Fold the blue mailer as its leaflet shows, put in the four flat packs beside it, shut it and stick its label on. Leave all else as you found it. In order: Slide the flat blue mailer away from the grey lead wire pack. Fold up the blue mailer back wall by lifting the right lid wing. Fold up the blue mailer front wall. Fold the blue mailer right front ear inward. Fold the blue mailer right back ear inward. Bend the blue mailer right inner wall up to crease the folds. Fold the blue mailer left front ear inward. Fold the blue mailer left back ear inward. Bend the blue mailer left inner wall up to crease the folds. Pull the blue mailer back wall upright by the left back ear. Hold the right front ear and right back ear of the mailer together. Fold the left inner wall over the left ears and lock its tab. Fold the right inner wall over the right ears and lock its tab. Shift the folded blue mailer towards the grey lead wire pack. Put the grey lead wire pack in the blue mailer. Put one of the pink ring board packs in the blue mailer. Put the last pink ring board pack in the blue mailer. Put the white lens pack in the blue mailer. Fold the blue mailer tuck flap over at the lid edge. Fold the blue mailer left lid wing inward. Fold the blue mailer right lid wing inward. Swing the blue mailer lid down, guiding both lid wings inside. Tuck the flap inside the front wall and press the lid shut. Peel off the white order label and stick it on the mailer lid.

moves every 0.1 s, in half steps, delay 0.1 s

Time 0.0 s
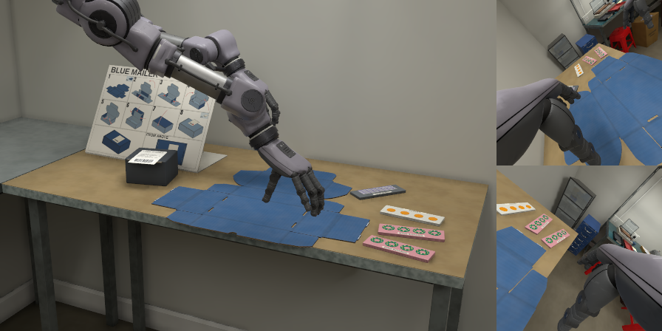C518 R527622559500600500591500460096t515488623i526605624m505606625r484606622l460602603e438527552 L504606665500600500409500540096t515512623i526395624m505394625r484394622l460398603e410545710

hold
R502504492496500498500e483526507 L501502503501498498500
R499508479490502493500e466548514 L501504507500494496500
R496514460482504486500e459552514 L497508514497488492500
R498514443474506480500e473532508 L498512521497482489500
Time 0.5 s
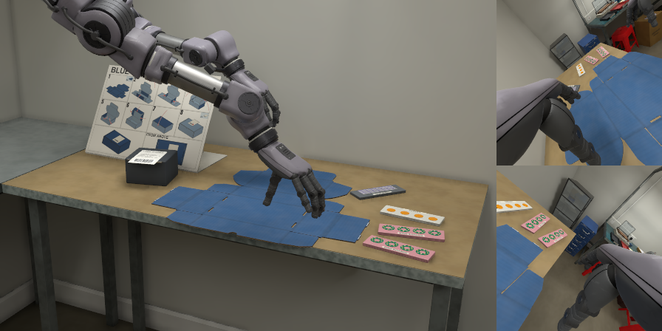C518 R527623556503600496591495459096t515488623i526605624m505606625r484606622l460602603e435531553 L505606666502600500407502538096t515512623i526395624m505394625r484394622l460398603e409546710

R502514427471504474500e480526503 L498514521496480487500
R502508418468502470500e482520500 L497510519495482484500
R501500417469500468500e478524500 L493508514496484482500
R499494425473496470500e478522502 L493504510496488482500
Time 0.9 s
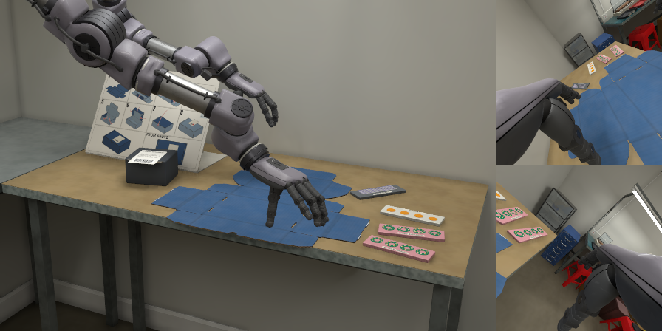C518 R528625540521595475587470460096t515488623i526605624m505606625r484606622l460602603e430537554 L504608670512599498404512525096t515512623i526395624m505394625r484394622l460398603e403545710

R498488431476494472500e479520501 L492500503495492484500
R495484432480492474500e478520500 L488498498492496485500
R493478435482490475500 L484498492492498485500
R488476437481488476500 L482496486491502486500
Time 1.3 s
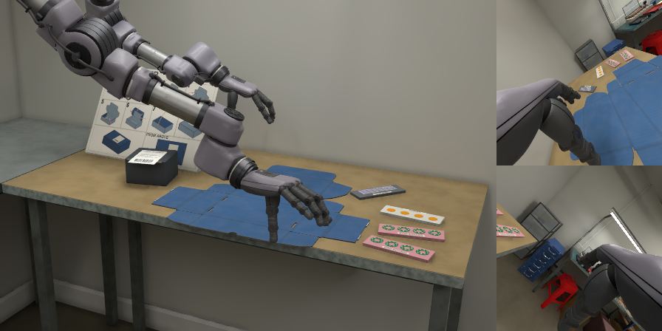C518 R528622525540584463581449471096t515488623i526605624m505606625r484606622l460602603e426541554 L503608670524597494405524519096t515512623i526395624m505394625r484394622l460398603e397545709

R486474441482488479500 L480496478490506488500
R483472446485486481500 L478492473490508488500
R480472451486486484500 L476494469489510490500
R474472450487486486500 L471494465490512493500
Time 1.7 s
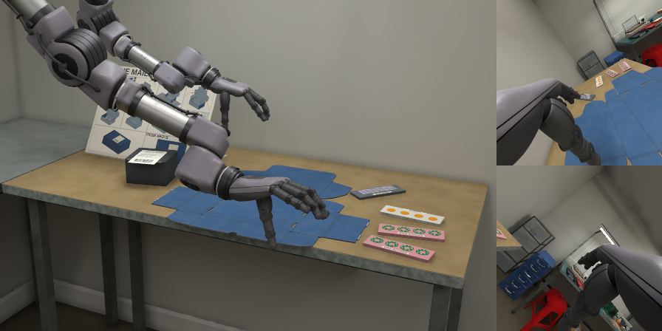C518 R526617513555573459575435484096t515488623i526605624m505606625r484606622l460602603e420547553 L499606665532594487408534521096t515512623i526395624m505394625r484394622l460398603e392544708

R473470457489486487500 L470494462490516493500
R469472461491484491500 L470492457490518493500
R465474468492484494500 L466496457490518497500e491494504
R462476469491484495500 L462496453491520500500e494492511
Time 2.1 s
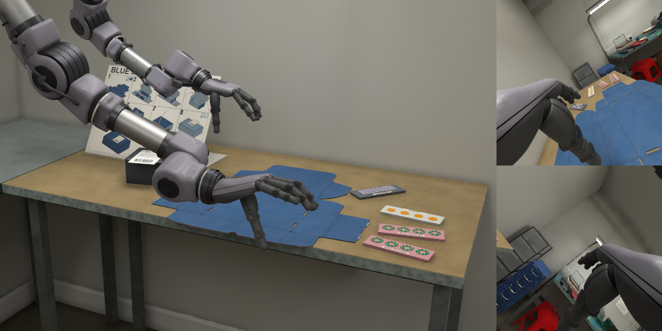C518 R520611505564566461571430497096t515488623i526605624m505606625r484606622l460602603e411553551 L493605657534591477413540529096t515512623i526395624m505394625r484394622l460398603e387544707

R459478474493484496500 L459500454493522501500
R456480477494484499500 L458498451492524503500
R454480480496484500500 L458500451494524503500
R453484487496484503500 L456500454495524504500
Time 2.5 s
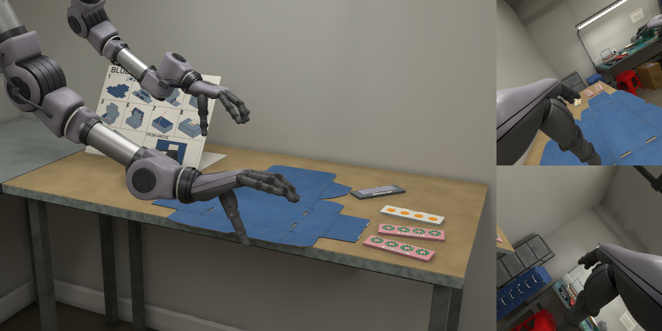C518 R512606499569563465570429509096t515488623i526605624m505606625r484606622l460602603e400558548 L484605646529590468418541540096t515512623i526395624m505394625r484394622l460398603e386543708

R451488490498484504500 L455500456497524505500
R447490493497482505500 L454502458499524506500
R445494498498482508500 L457504462499524506500
R441498501501484512500 L456504463501524507500
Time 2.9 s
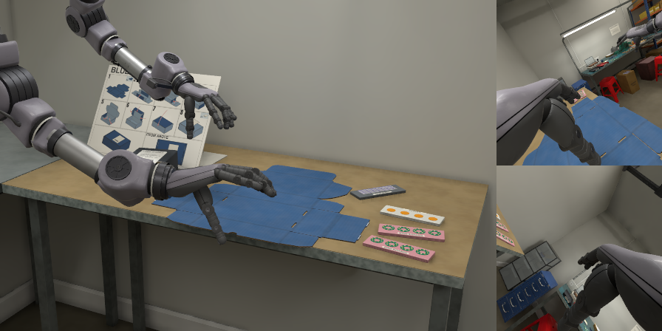C518 R503604498570565471571431517096t515488623i526605624m505606625r484606622l460602603e388562543 L475605638522590463423539551096t515512623i526395624m505394625r484394622l460398603e385542708

R437500503502484513500 L455504465503526508500
R437502503503484515500 L457504471504524509500
R432504505504484518500 L459504474507524508500
R429506506506484519500 L462506478508522506500
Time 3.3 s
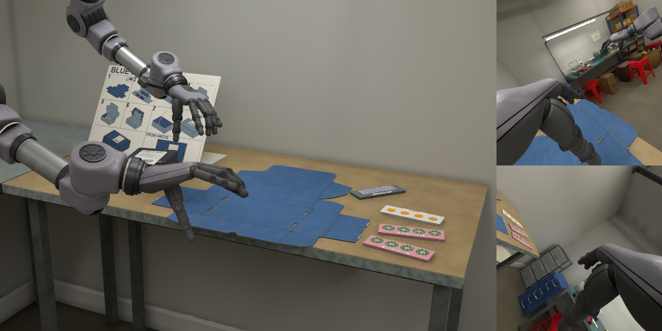C518 R488604499566573480575439526096t515488623i526605624m505606625r484606622l460602603e374564538 L464606631509592463432533566096t515512623i526395624m505394625r484394622l460398603e385542708

R427510509507484522500 L465506481510522507500
R423512509507486526500 L465508484511522506500
R421510508507488526500 L472506490513520505500
R414510509508488529500 L474506493516520504500
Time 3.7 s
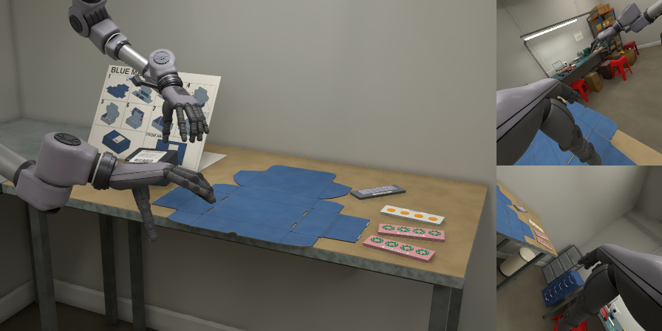C518 R473607501554583488581451532096t515488623i526605624m505606625r484606622l460602603e360563531 L457608627500595469443525578096t515512623i526395624m505394625r484394622l460398603e386542708

R412510508508490531500 L481506497517520502500
R412510508507492533500 L487504500517518502500
R409508509507494535500 L492504503518516500500
R405506509507494538500 L496502507520514497500
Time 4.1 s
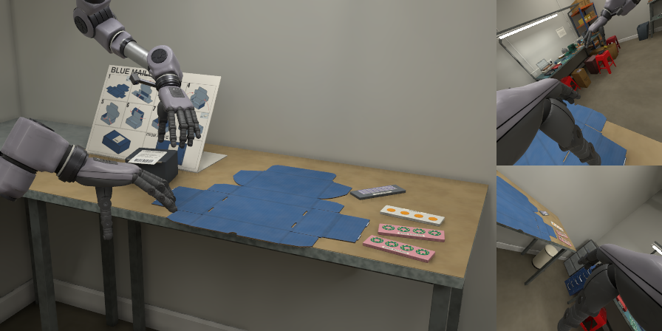C518 R453609503535594495588469535096t515488623i526605624m505606625r484606622l460602603e345558522 L453609627495598481453514587096t515512623i526395624m505394625r484394622l460398603e390543709

R406502507506496537500 L503500508519514494500
R411498506504498536500 L507498508519512494500
R425496506504500531500 L509498509516510495500
R442496503503500524500 L510496507513506496500
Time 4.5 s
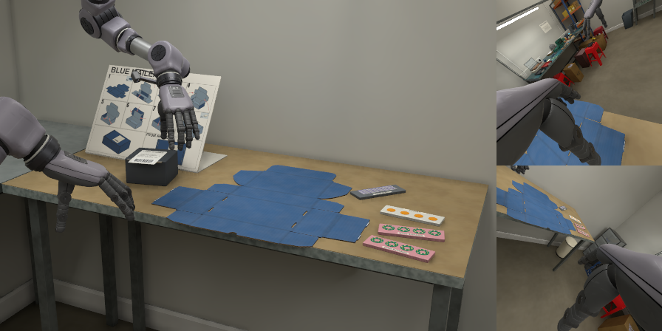C518 R434610505510599499593491536096t515488623i526605624m505606625r484606622l460602603e333549513 L453609629498600495461504592096t515512623i526395624m505394625r484394622l460398603e393543710

R462498503502500517500 L508498506508504497500
R484498501 L503498504504502497500
hold
L500500500
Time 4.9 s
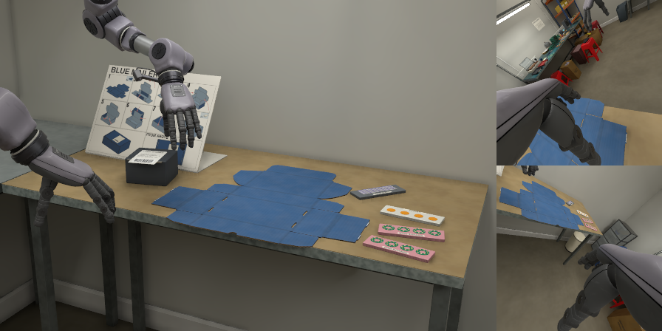C518 R427609506500600500593500536096t515488623i526605624m505606625r484606622l460602603e329544508 L455609631500600500464500593096t515512623i526395624m505394625r484394622l460398603e396543711

hold
B500500501
B501498505
B504495512
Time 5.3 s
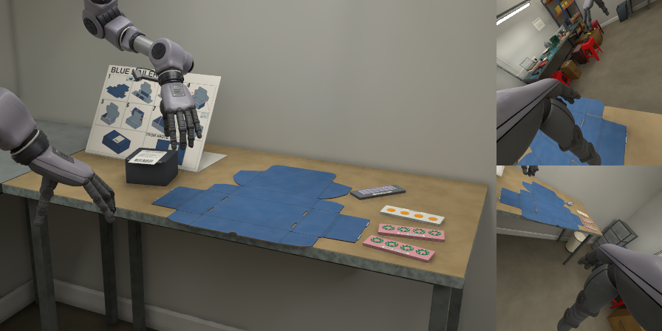C518 R427609506500600500593500537096t515488623i526605624m505606625r484606622l460602603e329544508 L455609631500600500464500593096t515512623i526395624m505394625r484394622l460398603e396543711

B506491519
B508488526
R500500500 B510484534
B513482541
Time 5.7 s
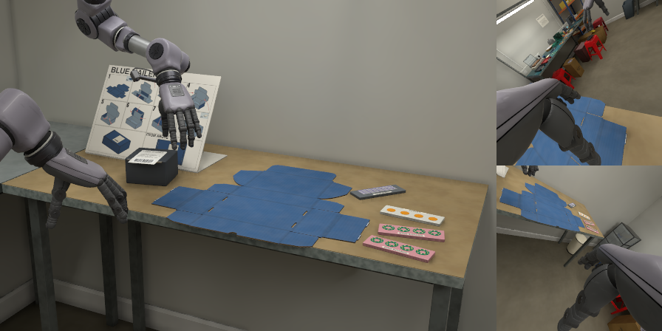C518 R434609504500600500591500542096t515488623i526605624m505606625r484606622l460602603e335544502 L454609631500600500458500591096t515512623i526395624m505394625r484394622l460398603e391543708

B515479548
B517477554
B519474560
B521471566
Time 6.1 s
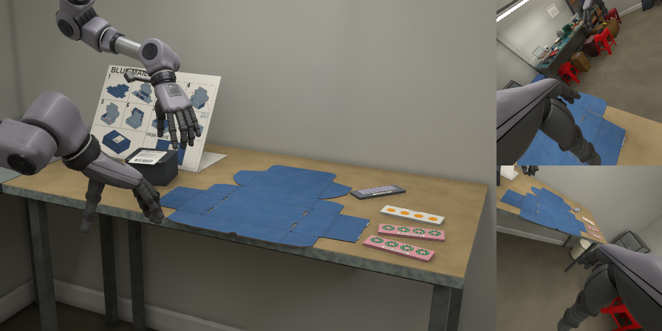C518 R447609503500600500585500552096t515488623i526605624m505606625r484606622l460602603e351544488 L453609631500600500448500585096t515512623i526395624m505394625r484394622l460398603e380543699

B522470569
B523468574
B524467577
L500500500 B526465581
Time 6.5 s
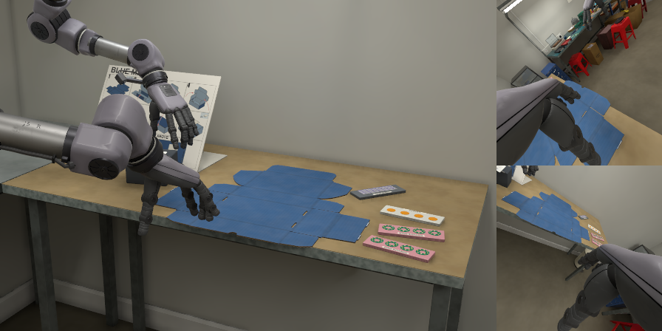C518 R471609503500600500573500568096t515488623i526605624m505606625r484606622l460602603e379544470 L451609630500600500432500573096t515512623i526395624m505394625r484394622l460398603e366543683

B527464583
B528463586
B529463588
B529462590
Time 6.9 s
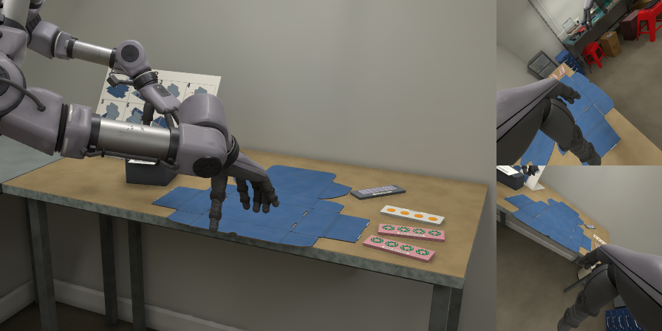C518 R501609512500600500552500585096t515488623i526605624m505606625r484606622l460602603e416544456 L448609628500600500415500552096t515512623i526395624m505394625r484394622l460398603e354543660

B529462588
B529462588
B529462589
B528463588
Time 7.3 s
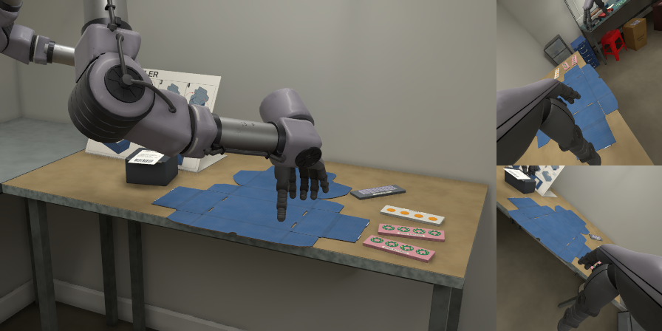C518 R524609524500600500532500595096t515488623i526605624m505606625r484606622l460602603e459544452 L446609626500600500405500532096t515512623i526395624m505394625r484394622l460398603e347543633

B527464584
B527465582
B526466579
B524468575
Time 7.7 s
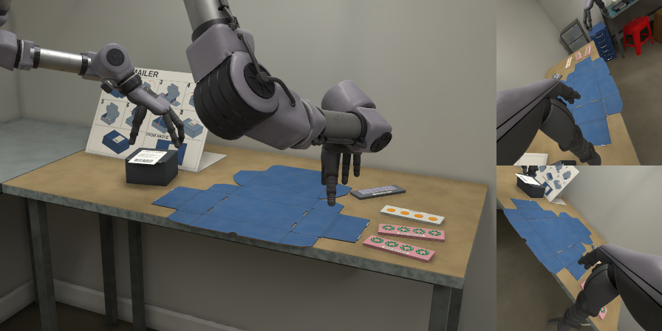C518 R545609544500600500508500600096t515488623i526605624m505606625r484606622l460602603e500544458 L445609624500600500400500508096t515512623i526395624m505394625r484394622l460398603e347543606

B522469572
B521471567
B519473561
B517476555
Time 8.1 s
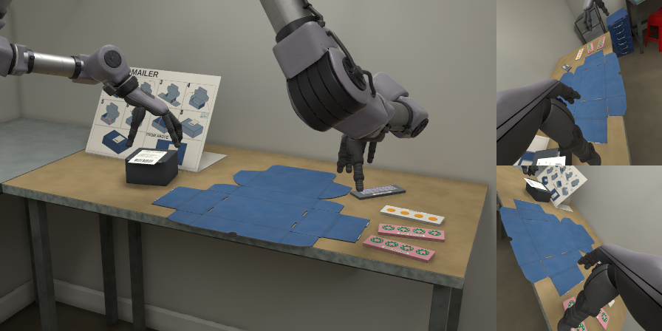C518 R560609566500600500485500599096t515488623i526605624m505606625r484606622l460602603e532544470 L444609621500600500401500486096t515512623i526395624m505394625r484394622l460398603e352543584

B515479549
B513481543
B511484535
B509487528
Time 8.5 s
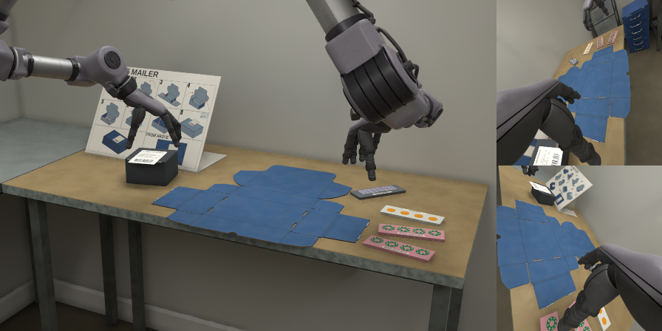C518 R566609581500600500472500596096t515488623i526605624m505606625r484606622l460602603e553544483 L444609620500600500404500472096t515512623i526395624m505394625r484394622l460398603e358543569

B506491521
B504494513
B502497507
hold
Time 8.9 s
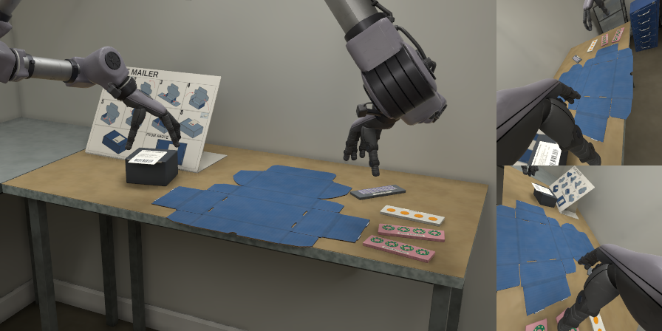C518 R568609587500600500467500594096t515488623i526605624m505606625r484606622l460602603e562544490 L444609619500600500406500467096t515512623i526395624m505394625r484394622l460398603e362543563

hold
hold
hold
hold
R500508500e500508500 L500508500e500508500
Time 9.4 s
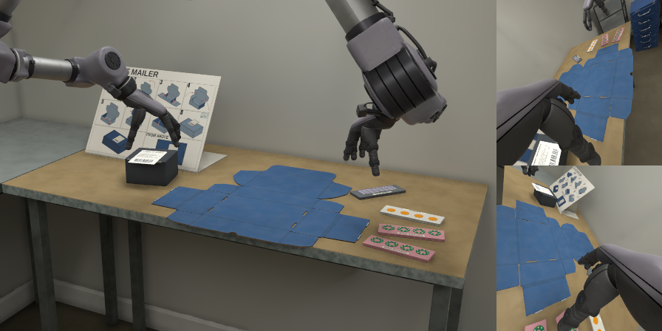C518 R568609587500600500467500594096t515488623i526605624m505606625r484606622l460602603e562544490 L444609619500600500406500467096t515512623i526395624m505394625r484394622l460398603e362543563

R500524500e500524500 L500524500e500524500
R500540500e500540500 L500540500e500540500
R500546500e500546500 L500546500e500546500
R500542500e503544499 L500542500e497544501
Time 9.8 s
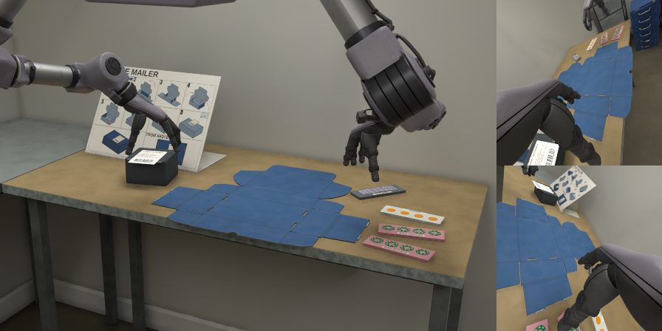C518 R568612587500600500467500594096t515488623i526605624m505606625r484606622l460602603e562548490 L444612619500600500406500467096t515512623i526395624m505394625r484394622l460398603e362547563

R500528500e503530499 L500528500e497530501
L500512500
R500502500
hold
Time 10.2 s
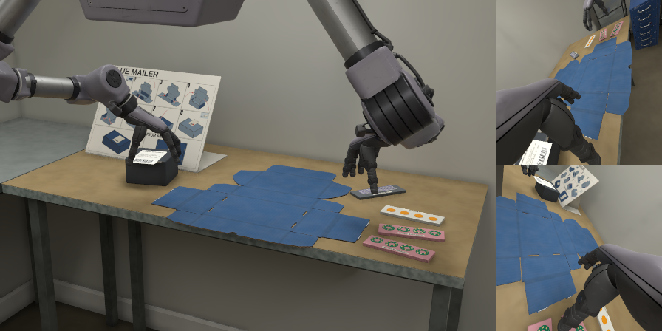C518 R568620587500600500467500594096t515488623i526605624m505606625r484606622l460602603e562555490 L444620619500600500406500467096t515512623i526395624m505394625r484394622l460398603e362554563

hold
hold
Lt502499500i500499499
Lt527482502i501494497m500494499r500498500
Lt554452492i502478488m500480496r499489496l499497498
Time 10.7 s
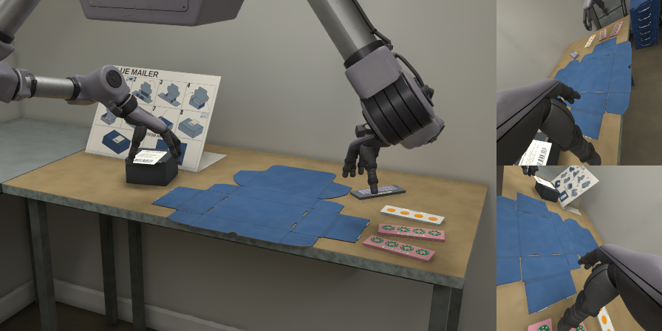C518 R568620587500600500467500594096t515488623i526605624m505606625r484606622l460602603e562555490 L444620619500600500406500467096t515512623i526395624m505394625r484394622l460398603e362554563

Lt558424473i503470481m500466487r498475488l498492494
Lt527410455i503472479m500466484r497471483l496484487
Lt491426458i502484486m500477485l496484486
Lt477456474m500488491r499490491
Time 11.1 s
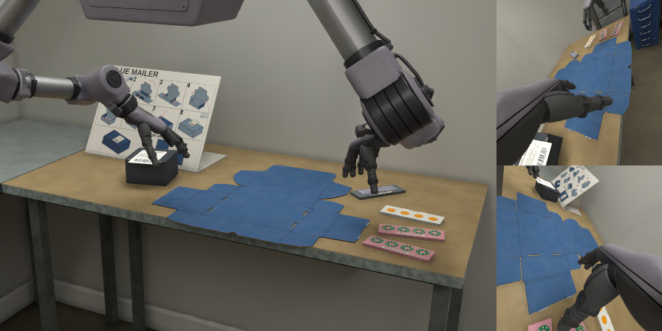C518 R568620587500600500467500594096t515488623i526605624m505606625r484606622l460602603e562555490 L444620619500600500406500467062t581441601i529366607m505362615r482371612l459392599e362554563

Lt486485492i500499499m500495495r499495495
Lt493499503i499506506m500516511r500503502
Lt493509512i499512510m500570518r504536518l503514509
Lt485515516i497523517m500605484r508587505l512556511
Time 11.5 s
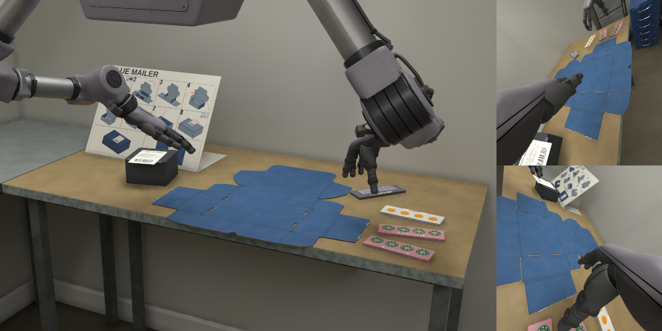C518 R568620587500600500467500594096t515488623i526605624m505606625r484606622l460602603e562555490 L444620619500600500406500467028t560400577i530361602m505353608r480361603l457383591e362554563

Lt477517514m500588448r508596462l516580483
Lt481514508i499513508r505565443l513564455
Lt487507501i499510505r501521453
Lt495505501r500501483
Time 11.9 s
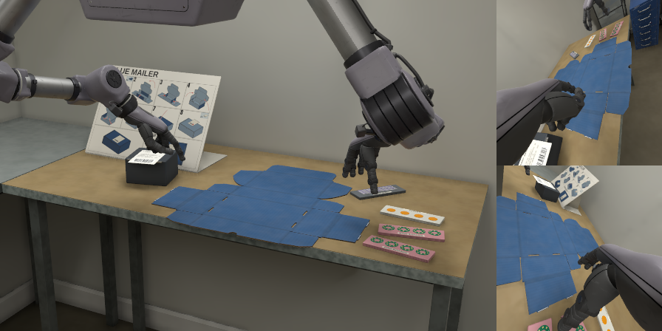C518 R568620587500600500467500594096t515488623i526605624m505606625r484606622l460602603e562555490 L444620619500600500406500467000t539417593i527383618m505460575r489463580l473461581e362554563

Lt497503501m500499494r500500493
Rt502501500i500501499 Lr500499495l500499496
Rt527518502i501506497m500506499r500502499 Lr500499496
Rt554548492i502522488m500519496r499511496l499503498 Lm500500499r500499498
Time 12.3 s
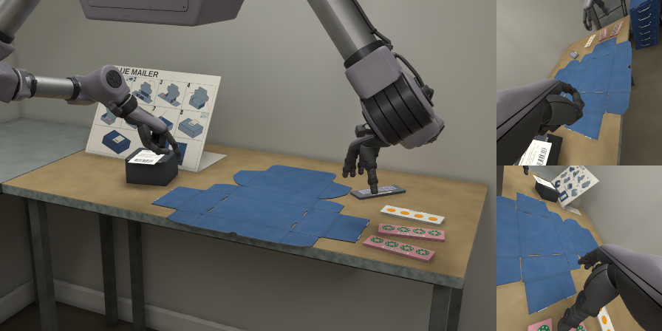C518 R568620587500600500467500594096t515488623i526605624m505606625r484606622l460602603e562555490 L444620619500600500406500467000t533422594i526390622m505460565r489464561l473465557e362554563

Rt558576473i503530481m500534487r497525488l498508494
Rt527590455i503528479m500534484r497526486l496516487
Rt491574458i502516486m500527482r498523484l496516486
Rt477544474
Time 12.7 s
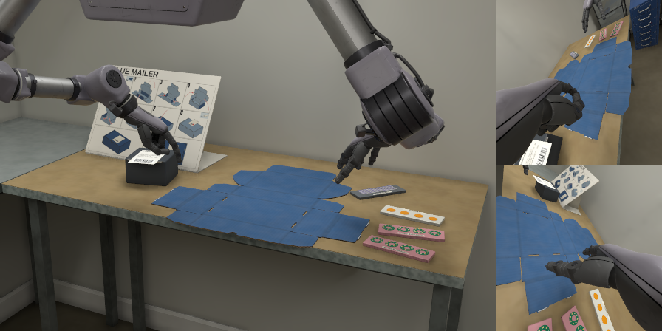C518 R568620587500600500467500594062t581559601i529634607m505638615r482628612l459608599e562555490 L444620619500600500406500467000t532422595i526390622m505459564r489463559l473464555e362554563

Rt486515492i500501499
Rt492501503i499494506m500485511r500496503
Rt493491512i499488510m500435522r504457519l503486509
Rt485485516i497478516m500396493r508410502l512444511
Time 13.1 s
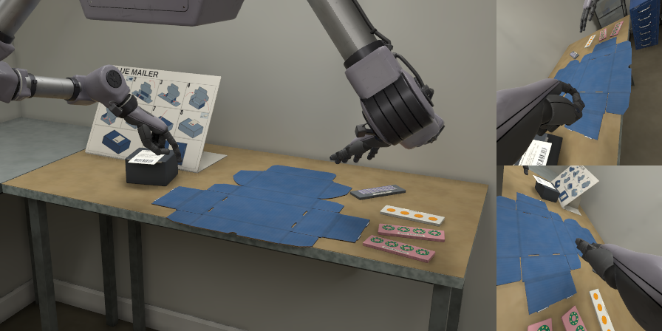C518 R568620587500600500467500594029t560600577i530639602m505649606r480639603l457617591e562555490 L444620619500600500406500467000t532422595i526390622m505459564r489463559l473464555e362554563

Rt477483514i498481513m500408451r508405458l516420483
Rt481486508i499487508m500450443r504440439l513436455
Rt487494501i499492504
Rt496495502i499493503
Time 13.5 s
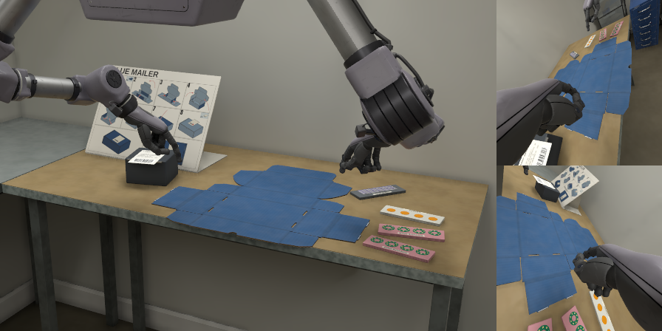C518 R568620587500600500467500594000t538583593i527617618m505540578r489536576l473539580e562555490 L444620619500600500406500467000t532422595i526390622m505459564r489463559l473464555e362554563

Rt498497502m500501494r500501495
R500506504m500501495l500501496 L499506497
R502518513t499498500 L495518493
R507534526 L490536485
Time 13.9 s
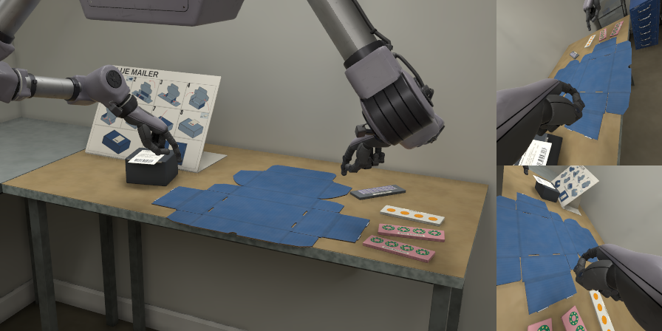C518 R568620588500600500467500594000t533579595i526610621m505540565r489537559l473536557e562555490 L444620619500600500406500467000t532422595i526390622m505459564r489463559l473464555e362554563

R512552538500498500500 L485556481500498500500
R513564545 L484566478
R513570549500498500500 L483572476500498500500
R510574546 L485576476500498500500
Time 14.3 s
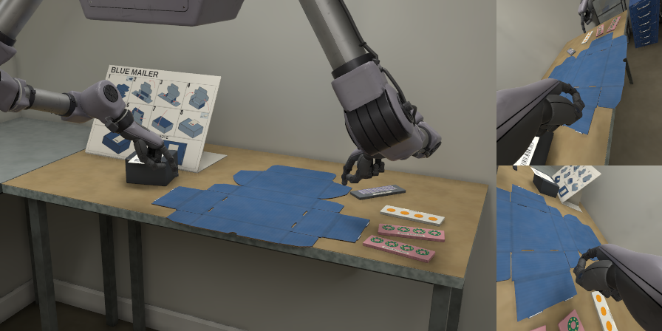C518 R570630594499600500466500594000t533578594i526610621m505540564r489537558l473536555e556563500 L441630616500600500406500466000t532422595i526390622m505459564r489463559l473464555e366555556

R509576534501498498500 L490576484500496500500
R506572519499498497500 L494570490
R503554508 L498550495
R501532503 L498530499
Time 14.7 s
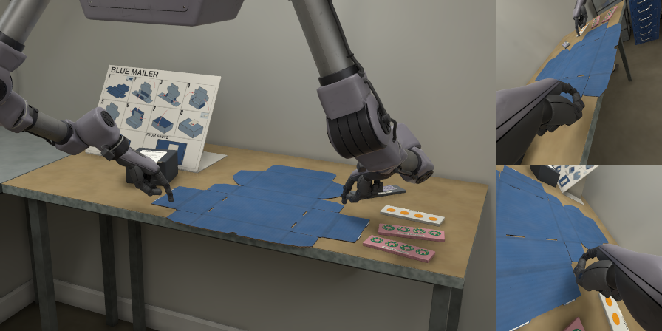C518 R572645602499600500464500593000t533578594i526610621m505540564r489537558l473536555e551569514 L439645612500600500407500464000t532422595i526390622m505459564r489463559l473464555e373559551

R500518500 L500516500
R500514500 L500514500
R500512500 L500512500
R500510500 L500510500
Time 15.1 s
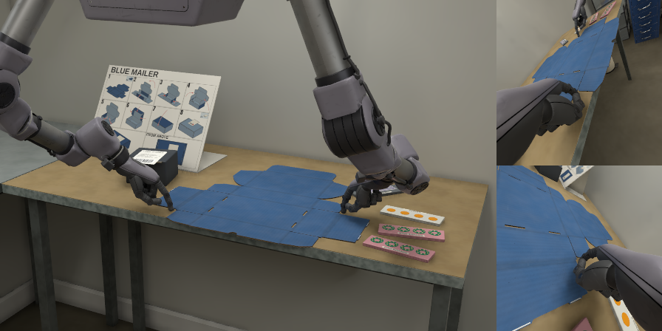C518 R572650602500600500464500593000t533578594i526610621m505540564r489537558l473536555e550570517 L439650612500600500407500464000t532422595i526390622m505459564r489463559l473464555e376561551

L500510500
R500508500498500499500
hold
hold
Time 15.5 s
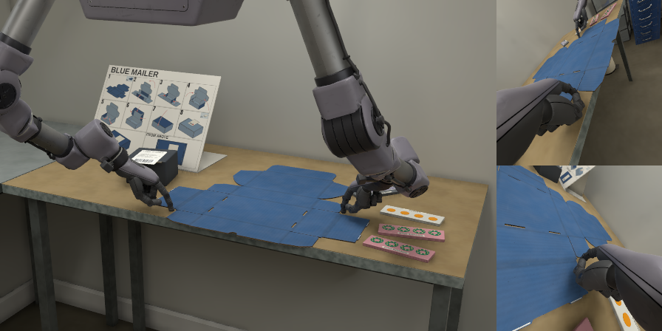C518 R572651602499600502464498593000t533578594i526610621m505540564r489537558l473536555e550570517 L439651612502600500407502464000t532422595i526390621m505459564r489463559l473464555e377561551

R491506495 L507506504
R484504492 L513504505
R480504487 L509506500i500499499
R479504484i500499501 L495508493
